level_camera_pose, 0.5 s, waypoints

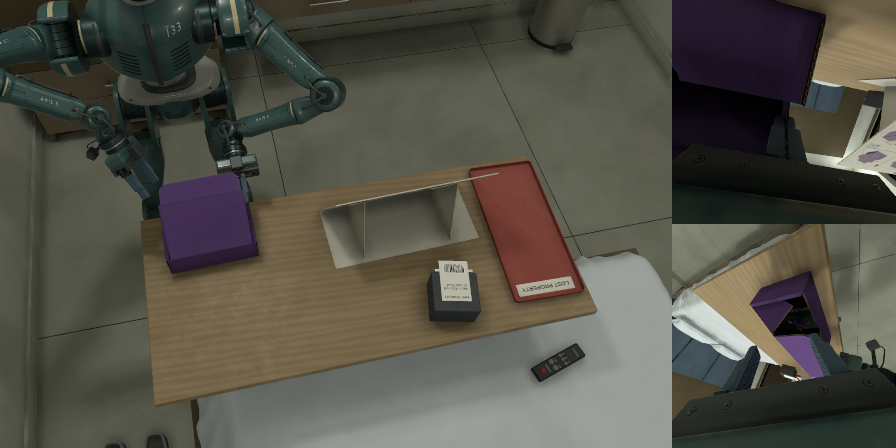R -425 1287 849, 49 77 -41, 5 44 90, 70. L -194 1374 868, 24 18 -95, 97 -3 24, 2. Base. Camera 2283, 3 86 50, 100 -4 0
R394822462549577459505544590070 L452843467524518405597497524002 B500500500

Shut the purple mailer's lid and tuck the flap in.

R411819464523593470482534592070 L452843467524518405597497524000
